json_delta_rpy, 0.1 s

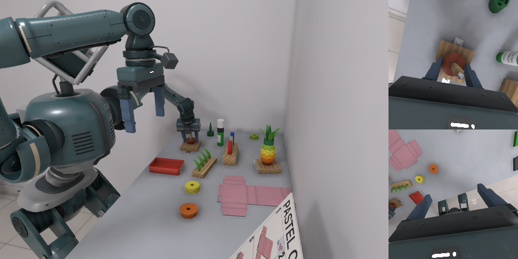R 403 -107 358, 0 0 -100, 0 -100 0, 110. L 236 483 46, -7 35 -93, 97 25 2, 51. Base. Camera 730 -563 535, -39 85 -35, 92 40 -3

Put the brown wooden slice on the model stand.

{"left": {"position": {"x": 0.0, "y": 0.0, "z": -0.4}, "grip": 0.37}}
